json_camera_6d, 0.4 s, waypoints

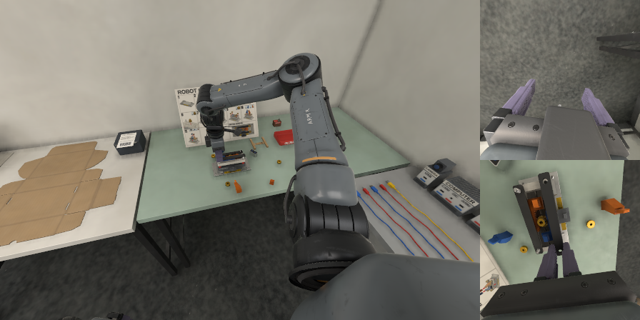R -92 -12 803, 2 72 69, 23 67 -70, 15. L -321 483 466, 0 72 69, 10 -69 72, 94. Base. Head -84 44. Camera 1446, 0 -72 -69
{"right": {"position": [-0.092, -0.012, 0.803], "rotation": [0.973, -0.174, 0.152, 0.230, 0.671, -0.705], "gripper": 0.015}, "left": {"position": [-0.321, 0.483, 0.466], "rotation": [-0.995, -0.073, 0.075, 0.104, -0.690, 0.717], "gripper": 0.094}, "base": [0.000, 0.000, 0.000], "head": [-1.466, 0.766]}

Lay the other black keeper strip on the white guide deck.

{"right": {"position": [-0.092, -0.008, 0.806], "rotation": [0.973, -0.175, 0.152, 0.230, 0.671, -0.705], "gripper": 0.000}, "left": {"position": [-0.321, 0.483, 0.466], "rotation": [-0.995, -0.072, 0.075, 0.104, -0.690, 0.717], "gripper": 0.094}, "base": [0.000, 0.000, 0.000], "head": [-1.466, 0.766]}
